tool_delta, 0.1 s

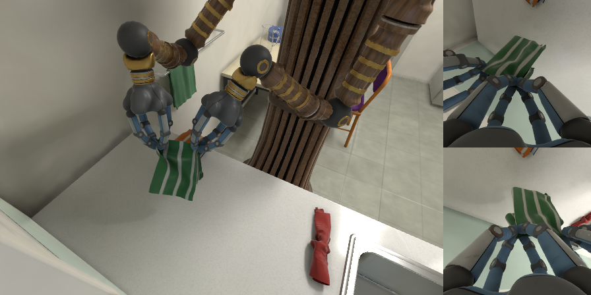R -195 497 463, 5 94 -35, 75 -27 -61, 5, tips 0 -8 179, 11 0 178, 0 17 179, -10 1 179. L -66 501 457, -55 77 -33, 51 62 60, 4, tips 0 8 178, 12 1 179, 1 -15 179, -12 1 179. Camera 1701, 0 75 67, 100 0 0

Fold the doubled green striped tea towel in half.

R506474494496498509495t500516490i478500486m500476485r523498485 L519500506497501510496t500486491i478499486m499524485r524500484
